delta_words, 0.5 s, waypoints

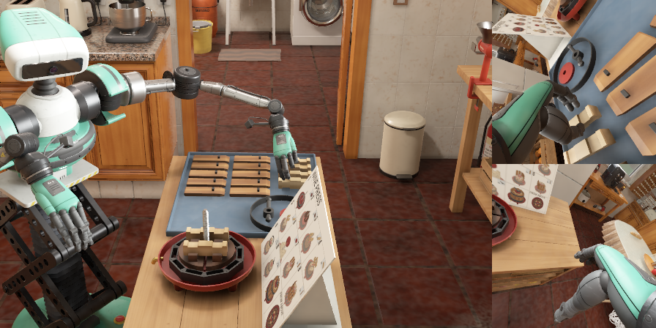R -399 761 1134, 0 100 0, 80 0 -60, 96, tips 15 -12 123, 21 106 124, 4 106 125, -13 107 122, -28 104 102. L 130 968 1798, 25 97 -1, 4 0 100, 30, tips 15 -25 124, 23 -69 125, 7 -70 126, -10 -40 66, -22 -39 59. Base. Camera 1030, 0 46 89, 100 0 0

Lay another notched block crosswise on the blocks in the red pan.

R right 0t500500500i500500500m500500500r500500500l500500500 L left 2 down 27 near 1 tipaway 0 close 1t500499500i500500500m500500500r500500500l501500499 B500500500
